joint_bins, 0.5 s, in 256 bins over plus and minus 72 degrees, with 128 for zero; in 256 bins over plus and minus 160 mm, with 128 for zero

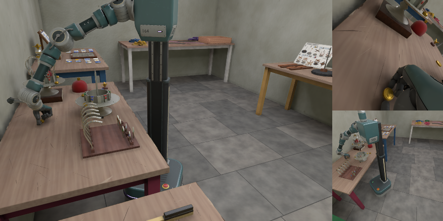R joints 51 51 -115 40 -80 68 -25, 318 -566 726, 1 0 -100, -95 -31 -1, 16, tips 17 25 106, 17 68 107, 6 44 75, -10 40 66, -22 39 60. Torso joints 819. Base. Camera 1263 328 1308, -90 -18 -40, -21 98 3

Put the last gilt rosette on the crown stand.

128 128 128 128 128 128 128 25 129 132 128 130 124 128 128 128 128 128 128 128 128 128 128 128 128 128 128
